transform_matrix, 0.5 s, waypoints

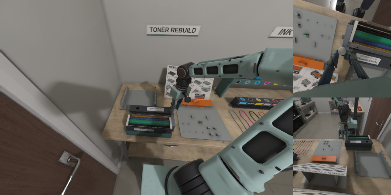R 429 -14 1047, 0 -1 -100, -50 87 -1, 29. Base. Camera 1 141 1560, 71 6 -70, 8 -100 0
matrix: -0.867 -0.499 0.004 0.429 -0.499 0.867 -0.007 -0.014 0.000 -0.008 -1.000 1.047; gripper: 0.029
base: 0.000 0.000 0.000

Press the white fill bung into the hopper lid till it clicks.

matrix: -0.959 -0.282 -0.004 0.438 -0.282 0.959 -0.005 0.105 0.005 -0.004 -1.000 1.078; gripper: 0.001
